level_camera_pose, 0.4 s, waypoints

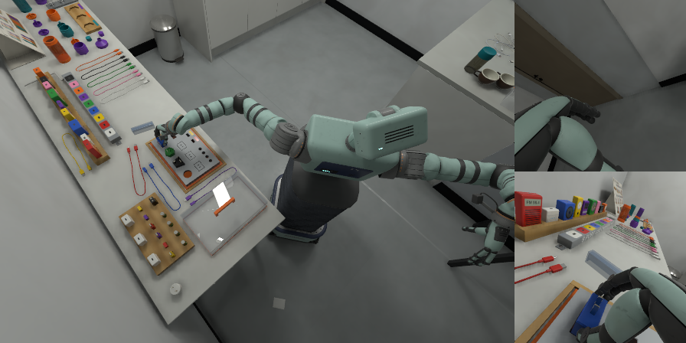R -401 967 627, -30 92 -26, -66 -1 75, 41, tips 13 13 104, 20 66 105, 5 66 105. L 698 713 115, 0 100 0, 18 0 98, 81, tips 13 10 103, 18 -89 104, 3 -90 105. Base. Camera 1019, 5 90 44, 100 -6 0
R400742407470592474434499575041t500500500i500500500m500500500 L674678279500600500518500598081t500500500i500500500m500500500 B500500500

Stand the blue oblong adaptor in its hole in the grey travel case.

R399744407470592474434499575026t501520496i499490499m500490498 L675678279
